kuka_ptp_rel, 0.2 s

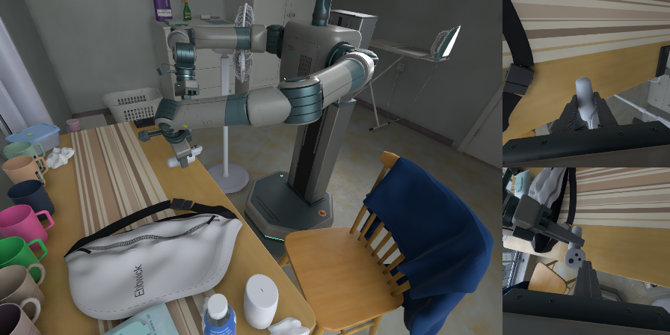R joints 89 31 -87 107 83 -67 78, 623 -13 167, 20 39 -90, 2 -92 -39, 0. L joints 93 24 -108 72 125 -66 36, 682 64 94, -18 -42 -89, 2 -90 43, 37. Torso joints 632. Camera 884 787 633, -45 -64 -62, -84 54 6

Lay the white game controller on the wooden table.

R: PTP_REL {A1 0.77, A2 4.48, A3 0.14, A4 5.70, A5 0.34, A6 -0.55, A7 1.36}
R: GRIP(40.0)
L: PTP_REL {A1 0.35, A2 -5.81, A3 -2.47, A4 -3.66, A5 -1.74, A6 -1.27, A7 5.64}
L: GRIP(26.8)
SET_torso({t1 3.8})
